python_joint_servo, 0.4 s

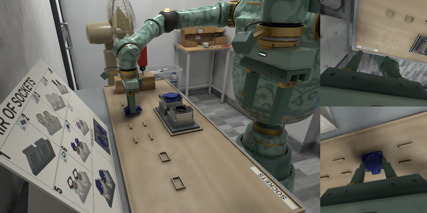R joints 96 13 -108 61 -107 86 -158, 592 -101 877, 0 1 -100, 0 -100 -1, 45. L joints 103 72 -82 118 142 -125 91, 409 340 1050, 0 -1 -100, 1 -100 1, 62. Torso joints 309. Base. Camera 699 623 1236, -26 -86 -44, -95 30 -2
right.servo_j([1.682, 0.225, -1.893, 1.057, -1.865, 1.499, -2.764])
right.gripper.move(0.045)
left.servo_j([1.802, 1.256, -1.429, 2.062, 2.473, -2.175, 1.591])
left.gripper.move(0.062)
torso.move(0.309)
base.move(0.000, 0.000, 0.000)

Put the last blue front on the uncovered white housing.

right.servo_j([1.763, 0.201, -1.880, 1.179, -1.849, 1.582, -2.669])
right.gripper.move(0.036)
left.servo_j([1.801, 1.256, -1.429, 2.062, 2.472, -2.175, 1.589])
